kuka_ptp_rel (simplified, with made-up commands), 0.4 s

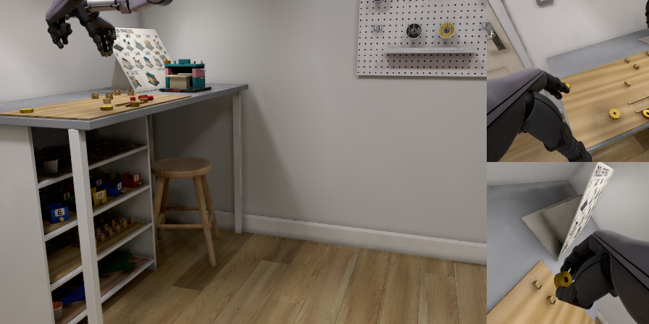R joints 1 -1 87 -36 -100 86, 353 -360 970, -22 5 -97, -5 -100 -4, 19, tips 14 27 124, 22 63 125, 5 59 125, -12 43 55, -28 40 51. L joints -55 15 135 38 -46 -7, 160 200 1010, -12 -41 -91, -98 22 3, 96, tips 15 10 124, 26 -104 125, 5 -104 126, -11 -40 66, -27 -38 59. Torso joints 774. Base. Camera -465 1390 998, 16 -96 -24, -99 -16 -1

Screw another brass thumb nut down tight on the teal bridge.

R: PTP_REL {A1 0.08, A2 -0.12, A3 -0.09, A4 -0.07, A5 0.03, A6 0.03}
R: GRIP(4.4)
R: SET_thumb({thumb_x -0.9, thumb_y 0.1, thumb_z -0.2})
L: PTP_REL {A1 0.01, A2 0.28, A3 0.00, A4 0.00, A5 0.13, A6 0.23}
SET_base({forward -18.7, left -13.5, turn_left -11.00})
